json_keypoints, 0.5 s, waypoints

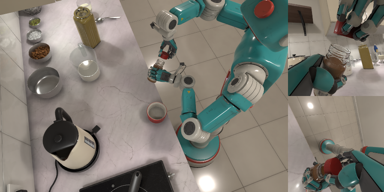R 353 65 1118, 17 54 -82, -52 -66 -54, 33, tips 10 11 82, 14 53 83, 3 54 82, -8 47 80, -18 48 72. L 380 104 1051, 82 -35 -45, -57 -55 -61, 15, tips 11 -15 80, 15 -40 80, 3 -41 80, -7 -45 79, -18 -50 72. Camera 182 581 1807, 21 -40 -89, -90 -44 -1
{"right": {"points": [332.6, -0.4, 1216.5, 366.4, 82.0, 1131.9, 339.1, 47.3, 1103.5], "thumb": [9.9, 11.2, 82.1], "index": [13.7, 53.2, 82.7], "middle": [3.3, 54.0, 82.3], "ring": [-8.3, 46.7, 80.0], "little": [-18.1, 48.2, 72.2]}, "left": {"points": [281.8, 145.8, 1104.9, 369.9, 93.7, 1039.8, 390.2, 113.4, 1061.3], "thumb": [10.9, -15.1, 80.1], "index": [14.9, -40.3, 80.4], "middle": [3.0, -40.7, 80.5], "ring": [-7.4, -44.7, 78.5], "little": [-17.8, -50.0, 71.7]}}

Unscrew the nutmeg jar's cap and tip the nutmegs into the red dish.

{"right": {"points": [332.2, -0.4, 1217.2, 362.0, 76.9, 1128.5, 342.6, 52.2, 1108.2], "thumb": [9.2, 31.9, 76.0], "index": [13.2, 38.2, 79.8], "middle": [3.6, 46.4, 80.5], "ring": [-7.4, 44.3, 79.2], "little": [-18.1, 48.1, 72.2]}, "left": {"points": [241.3, 217.7, 1111.6, 326.2, 210.0, 1026.5, 338.9, 219.0, 1041.0], "thumb": [15.3, -51.3, 62.0], "index": [13.5, -24.4, 73.8], "middle": [3.0, -37.5, 79.2], "ring": [-7.3, -39.0, 76.6], "little": [-16.8, -45.0, 71.7]}}
